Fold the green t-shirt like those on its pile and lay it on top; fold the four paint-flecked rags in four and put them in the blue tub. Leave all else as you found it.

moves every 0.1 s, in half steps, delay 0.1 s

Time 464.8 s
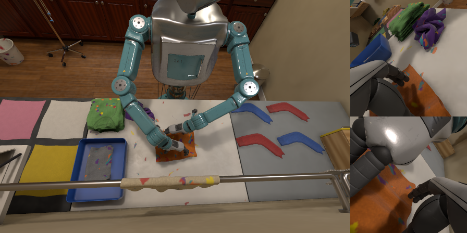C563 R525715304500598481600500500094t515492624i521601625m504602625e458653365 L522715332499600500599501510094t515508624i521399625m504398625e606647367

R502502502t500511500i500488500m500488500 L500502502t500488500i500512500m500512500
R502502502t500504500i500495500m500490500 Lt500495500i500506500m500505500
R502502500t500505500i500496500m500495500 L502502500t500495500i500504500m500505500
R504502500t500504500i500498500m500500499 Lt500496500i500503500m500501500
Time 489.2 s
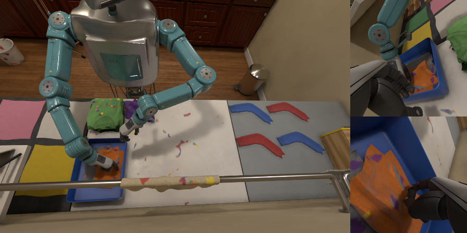C563 R432715279476590464597523494000t533578595i529612621m505540564e386650355 L467683316504600492585500553029t515475624i521431625m504432625e549633368

R490502494i500497501
R492502496
R492502496
R490502496
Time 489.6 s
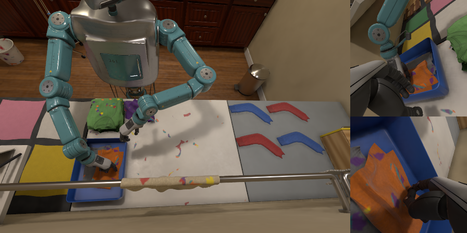C563 R430715278476590464597523494000t533578595i529610621m505540564e387649355 L467683316504600492585500553029t515475624i521431625m504432625e549633368

R492502496
R494502496
hold
Ri501497501
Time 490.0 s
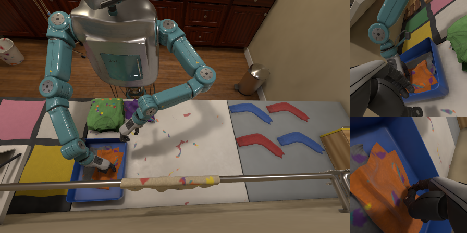C563 R429715277476590464597523494000t533578595i528610621m505540564e387649355 L467683316504600492585500553029t515475624i521431625m504432625e549633368

hold
hold
R498484500 L496502498500502498500
R498468502 L492504496500504498500
R500456502i500500499e474476491 L488506494502508498500
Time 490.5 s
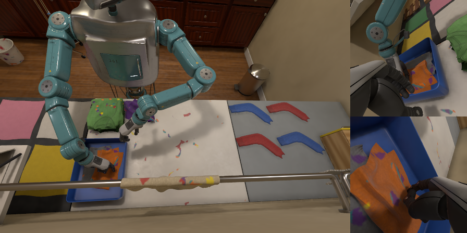C563 R429712277475590464597524494000t533578595i529608622m505540564e385648355 L467683316505600492585500552029t515475624i521431625m504432625e548633367

R500456504i500502499 L484508491502510498500
R494456506500504496500 L476514489502512496500
R484456509502510490500 L468520487502516492500
R472456513503516480500i499501500 L458526485502520490500
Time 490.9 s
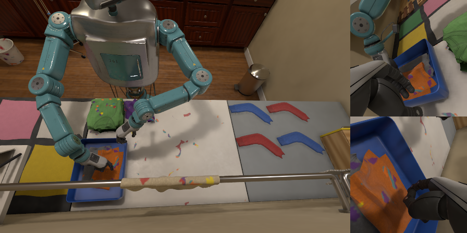C563 R427703279477591465597521490000t533578595i529610621m505540564e377644354 L462686314508599494590496544029t515475624i521431625m504432625e542634364

R463458517503520474500 L453532482502522488500e433502470
R459464521503524472500 L450536484502522488500
R459468521503524472500 L452536484502520488500
R461474521505522474500 L460536489502516490500
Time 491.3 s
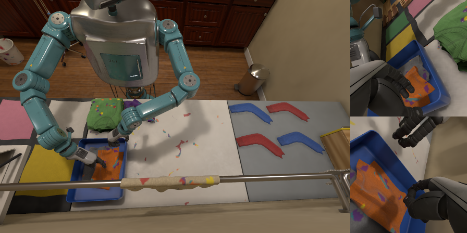C563 R421696282487594469597505477000t533578595i529610621m505540564e364644357 L454692311514599494594488531029t515475624i521431625m504432625e531635359

R465478519505522478500 L466534489500514492500
R467482519507522482500 L470532491500510494500
R467484517507520482500 L472530493500508494500
R469486515507520482500e459496523 L476530493500508496500
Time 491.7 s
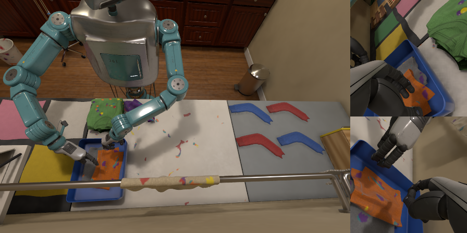C563 R413691287499597474591490460000t533578595i528610621m505540564e349646364 L446700309520598494596482521029t515475624i521431625m504432625e517639356

R471490517507520484500 L478528493500506496500
R473494515506518486500 L482524495500504496500
R478496513506514488500 L486522498500504498500
R486498508504508492500 L492514498
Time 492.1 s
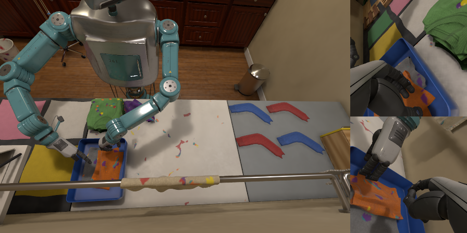C563 R408689290506597478584483448000t533578595i528610621m505540564e342646369 L442705308522597493596479517029t515475624i521431625m504432625e510641356

L498504498500500500500
L500500500
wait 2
Rt500498502i500499500
Rt499484516i498499501m500498512
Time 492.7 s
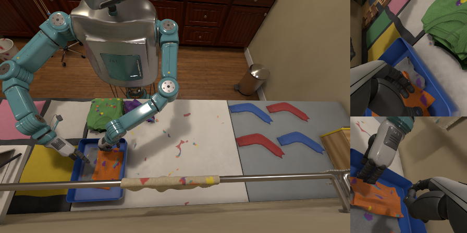C563 R407689290507597479583483447000t533578595i528610621m505540564e341646370 L442706307522597493596479517029t515475624i521431625m504432625e509642356

Rt494458529i495497502m500510540
Rt489432528i494496503m499541557
Rt486426514i495496502m499565547
Rt487448501m499557522
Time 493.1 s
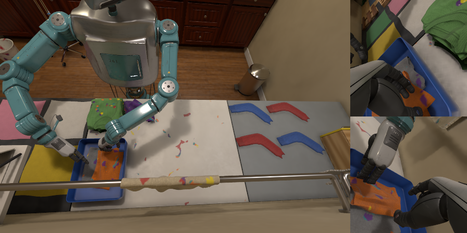C563 R407689290507597479583483447058t524516627i523607624m505573622e341646370 L442706307522597493596479517029t515475624i521431625m504432625e509642356

Rt492472496
Rt496489497m500512499
hold
hold
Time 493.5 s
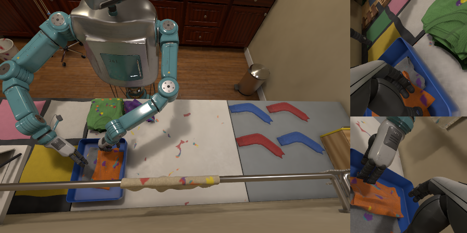C563 R407689290507597479583483447096t516488623i522605624m504606625e341646370 L442706307522597493596479517029t515475624i521431625m504432625e509642356

hold
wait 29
L500512500500498506500
L502524500502496514500
L504532500501496518500
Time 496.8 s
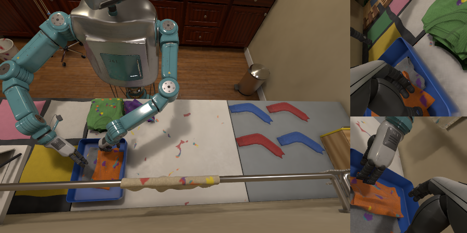C563 R407689290507597479583483447096t515488623i522605624m504606625e341646370 L442708308519598493597482518029t515475624i521431625m504432625e510642357

L504532500501496518500
L502532500501496518500
L502532500501498518500
L500524500500498512500
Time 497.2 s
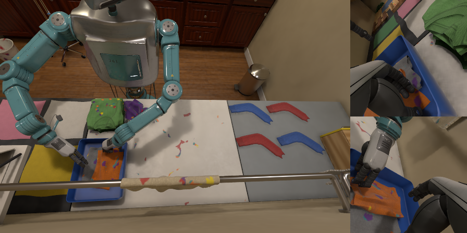C563 R407689290507597479583483447096t515488623i522605624m504606625e341646370 L442715308505600495598496521029t515475624i521431625m504432625e515651360

L500516500
L500512500500500500500
L500510500
L500510500
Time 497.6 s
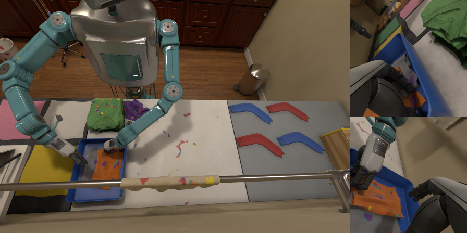C563 R407689290507597479583483447096t515488623i522605624m504606625e341646370 L442718308503600495598498521029t515475624i521431625m504432625e514653361

L500510500
L500508500
hold
Lm500499501
Li501500501
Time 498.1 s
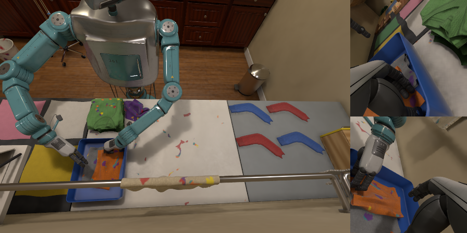C563 R407689290507597479583483447096t515488623i522605624m504606625e341646370 L442719307502600495598499521028t515475624i521432625m504433625e514654361

hold
Li501499501m500498501
L502508502
Lt500496500i500505500m500504500
L500508502i500506500m500505500
L498508502t500496500i500506500m500505500
L498508500t500496500i500506500m500505500
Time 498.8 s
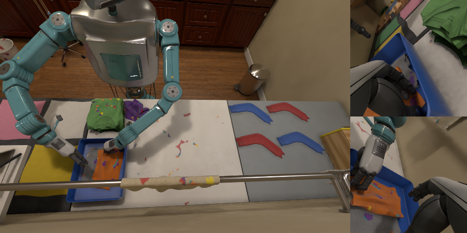C563 R407689290507597479583483447096t515488623i522605624m504606625e341646370 L441719307502600495598499521019t515472624i521438626m504437625e514654361

L498508500t500496500i500506500m500505500
Li500506500m500504500
L498506500t500496500i500506499m500504500
L498506500t500496500i500506500m500504500
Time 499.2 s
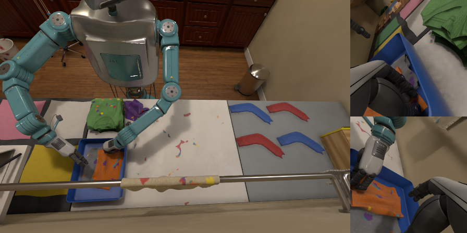C563 R407689290507597479583483447096t515488623i522605624m504606625e341646370 L440719307502600495598499521009t515468624i521445625m504443625e513654361

L498506500t500496500i500505500m500504500
L498506500t500496500i500505499m500504500
L498506500t500496500i500505499m500504501
L498504500t500495500m500504500e496494498
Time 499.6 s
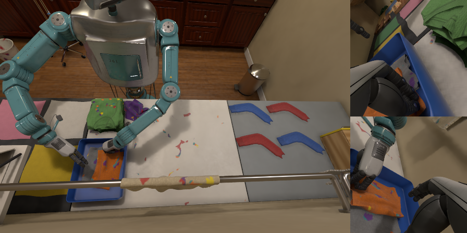C563 R407689290507597479583483447096t515488623i522605624m504606625e341646370 L440719307503600495598498521000t515464625i521452625m504448625e512654361

L498504500t500494500m500504501
Lt500494500m500504500
Lt500493499
Lt500492499
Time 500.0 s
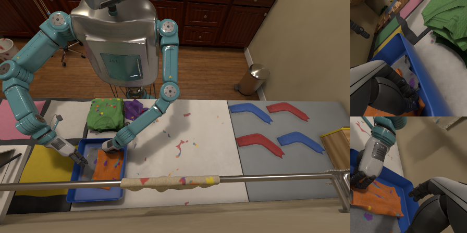C563 R407689290507597479583483447096t515488623i522605624m504606625e341646370 L439719307503600495598498521000t514461625i522451625m504452625e511653360

Li499500500
Lt502486495i499507497m500504498
Lt504474488i498516492m500508495
Lt506464480i497524487m501512493
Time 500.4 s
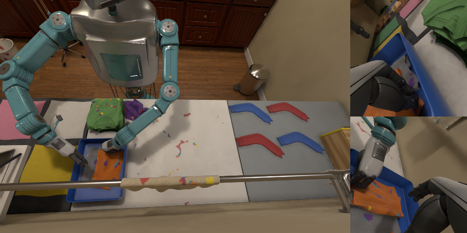C563 R407689290507597479583483447096t515488623i522605624m504606625e341646370 L439719307503600495598498521000t514458625i521451625m504453625e511653360

Lt506466481i497523488
Lt507468482
hold
hold
